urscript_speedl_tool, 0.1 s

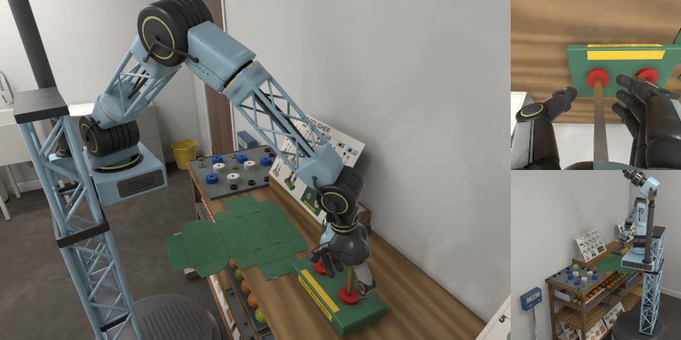R 210 620 596, 18 98 8, -36 -1 93, 70, tips 0 -46 176, 30 43 178, 0 47 178, -30 43 178. Base. Camera 740, -2 45 89, 100 5 0

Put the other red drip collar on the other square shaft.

speedl(in_tool([-0.011, 0.000, -0.102, -0.07, 0.55, 0.01]), a=5)
rq_move(136)
set_thumb([0.000, 0.000, 0.000])
set_index([0.000, 0.000, 0.000])
set_middle([0.000, 0.000, 0.000])
set_ring([0.000, 0.000, 0.000])
set_base([0.001, 0.000, 0.01])
